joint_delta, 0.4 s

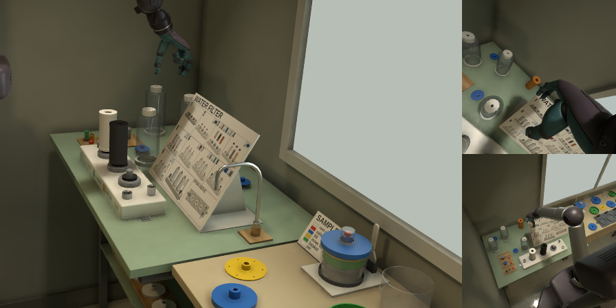R joints -1 38 5 91 0 20 -6, 632 69 337, -11 -2 -99, 98 17 -11, 72, tips 15 3 125, 24 90 126, 7 91 126, -10 40 66, -21 39 60. Torso joints 885. Base. Camera -34 -1580 744, 45 82 -35, 89 -45 8

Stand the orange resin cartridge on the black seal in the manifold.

R499498499502500499501501i500500500m500500500r500500500l500500500 B598437501
